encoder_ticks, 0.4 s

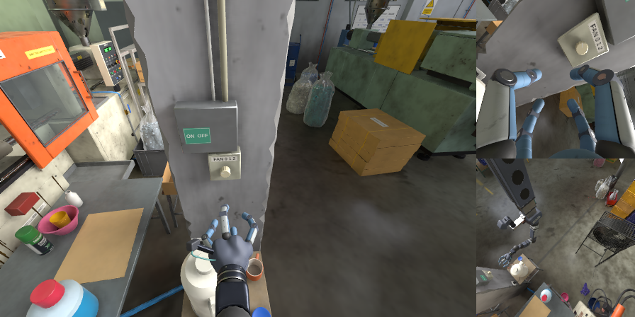R joints 1 18 114 1 -53 77, 604 -15 1230, 98 -3 -20, 2 -98 22, 67, tips 0 -41 147, 42 0 146, 0 42 146, -42 0 147. Torso joints 516. Base. Head -5 38. Camera 286 -8 1698, 78 -7 -62, -9 -100 0
2059,2249,3343,2061,1442,2919,67,0,-41,147,42,0,146,0,42,146,-42,0,147,516,0,0,2048,1988,2481

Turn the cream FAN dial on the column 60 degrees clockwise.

2053,2336,3213,2056,1604,2899,67,0,-42,146,42,0,146,0,41,146,-41,0,147,516,0,0,2048,1989,2482
